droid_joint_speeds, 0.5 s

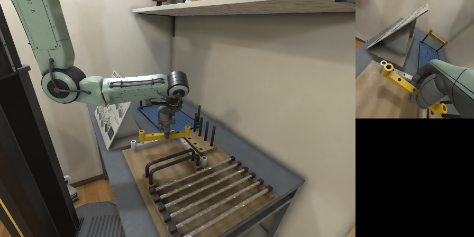R joints 1 -3 99 30 -100 -95, 413 83 107, 3 -12 -99, -14 98 -12, 15, tips 20 39 148, 31 74 150, 8 74 150, -13 50 69. Torso joints 801. Base. Camera 365 -568 524, 13 88 -46, 99 -12 5

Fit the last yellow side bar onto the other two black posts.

[-0.38, 0.35, -0.02, 0.05, -0.17, 0.39, 1.00, 0.000, 0.000, 0.000, 0.000, 0.000, 0.000, 0.000, 0.000, 0.000, 0.000, 0.000, 0.000, 0.000, 0.000, 0.000, 0.000]
